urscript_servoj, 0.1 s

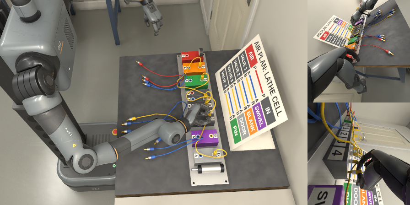R joints 16 37 -42 84 22 9 -42, 669 -145 83, 91 4 -41, 11 93 34, 0, tips 13 34 108, 25 55 110, 6 45 63, -14 43 56. L joints 29 104 -57 120 123 -29 -53, 439 355 125, 1 1 -100, -57 82 0, 39, tips 17 -8 116, 27 -84 117, 6 -44 75, -13 -40 66. Torso joints 722. Base. Camera 451 -737 1137, -2 54 -84, 100 -4 -5
servoj([0.2787, 0.6391, -0.7312, 1.4744, 0.3856, 0.1507, -0.7307]) # right
rq_move(255) # right
set_thumb([0.013, 0.034, 0.108]) # right
set_index([0.025, 0.055, 0.110]) # right
set_middle([0.006, 0.045, 0.063]) # right
set_ring([-0.014, 0.043, 0.056]) # right
servoj([0.5086, 1.8177, -0.9943, 2.0950, 2.1387, -0.5046, -0.9215]) # left
rq_move(150) # left
set_thumb([0.017, -0.008, 0.116]) # left
set_index([0.027, -0.084, 0.117]) # left
set_middle([0.006, -0.044, 0.075]) # left
set_ring([-0.013, -0.040, 0.066]) # left
set_torso([0.722])
set_base([0.000, 0.000, 0.0000])

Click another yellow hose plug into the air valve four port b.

servoj([0.2968, 0.6522, -0.7473, 1.4615, 0.4256, 0.1868, -0.6810]) # right
set_thumb([0.021, 0.058, 0.093]) # right
set_index([0.023, 0.032, 0.092]) # right
servoj([0.5086, 1.8172, -0.9941, 2.0936, 2.1405, -0.5055, -0.9233]) # left
rq_move(149) # left
set_index([0.027, -0.085, 0.117]) # left
set_base([0.000, 0.000, -0.0003])
